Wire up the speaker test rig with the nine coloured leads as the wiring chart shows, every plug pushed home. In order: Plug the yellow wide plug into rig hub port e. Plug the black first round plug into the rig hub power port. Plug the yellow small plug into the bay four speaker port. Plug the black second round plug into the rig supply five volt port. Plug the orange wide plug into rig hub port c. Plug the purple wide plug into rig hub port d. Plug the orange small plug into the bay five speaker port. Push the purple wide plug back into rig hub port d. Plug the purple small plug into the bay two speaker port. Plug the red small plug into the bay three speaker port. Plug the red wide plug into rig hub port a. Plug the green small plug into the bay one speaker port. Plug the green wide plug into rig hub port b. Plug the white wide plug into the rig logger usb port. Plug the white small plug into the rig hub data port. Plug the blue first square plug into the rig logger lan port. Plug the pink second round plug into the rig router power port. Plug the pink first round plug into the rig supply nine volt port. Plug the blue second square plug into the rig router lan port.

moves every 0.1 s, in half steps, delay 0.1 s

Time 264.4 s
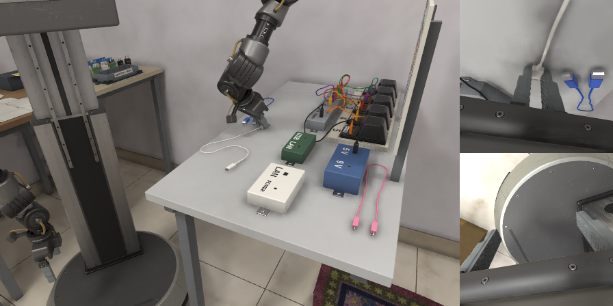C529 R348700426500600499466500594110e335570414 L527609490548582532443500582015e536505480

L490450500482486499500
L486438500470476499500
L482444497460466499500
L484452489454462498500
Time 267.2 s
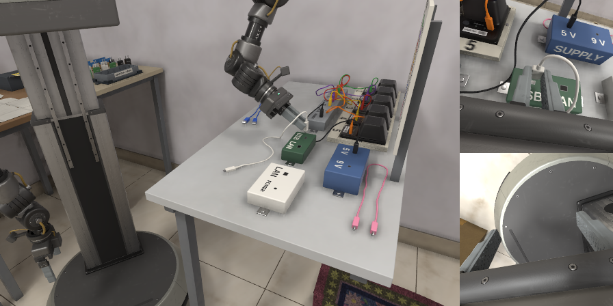C529 R348700426500600499466500594110e335569414 L552593449572555458450499413015e531506501

hold
L500500500
hold
L502502502
L504504502
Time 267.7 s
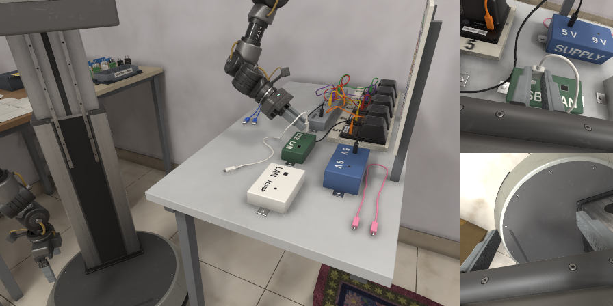C529 R348700426500600499466500594110e335569414 L552593449572555458450500413015e531506501

L504508502
L502510502
L500512500
L498512500
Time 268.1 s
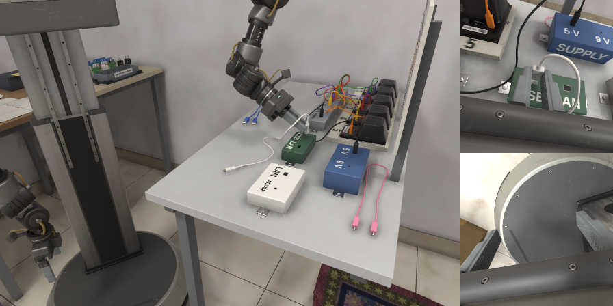C529 R348700426500600499466500594110e335569414 L553595449572555458450500413015e531507501

L498512500
L500510500
L500512500
L502514500
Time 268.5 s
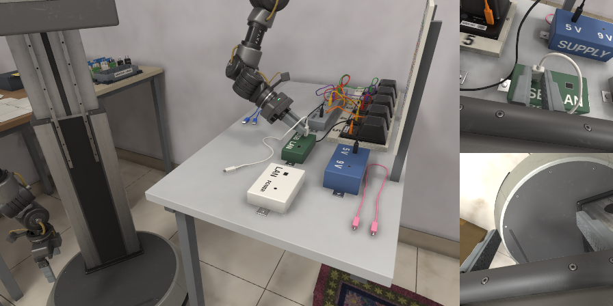C529 R348700426500600499466501594110e335569414 L552597450573555458450500413015e530509500

L502516500502500500500
L502518500
L502520500
L502524500
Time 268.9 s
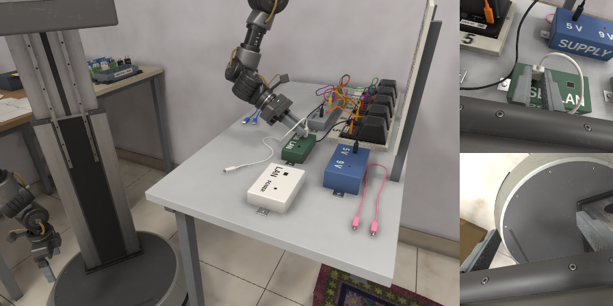C529 R348700426500600499466501594110e335569414 L552599450573554458450500413015e530510499

L502520500
L502502500502500502500
hold
hold
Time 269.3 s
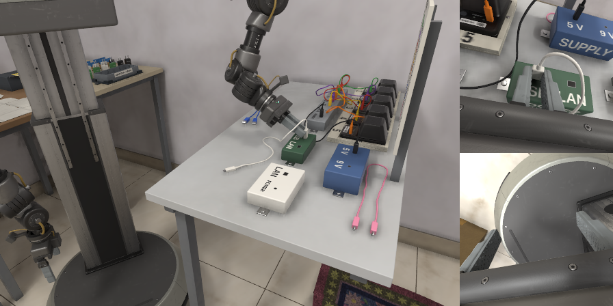C529 R348700426500600499466500594110e335569414 L552599450573554458450500413015e529511499

hold
hold
hold
hold
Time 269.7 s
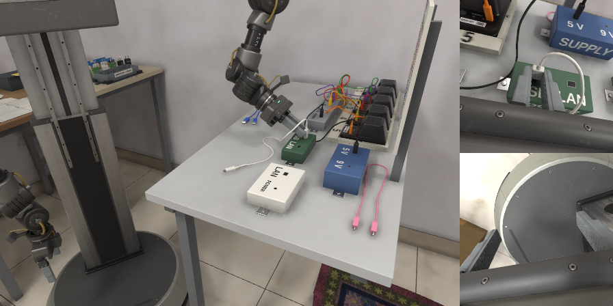C529 R348700426500600499466500594110e335570414 L552599450573554458450500413015e530510500

L502500500
L502498500
hold
hold
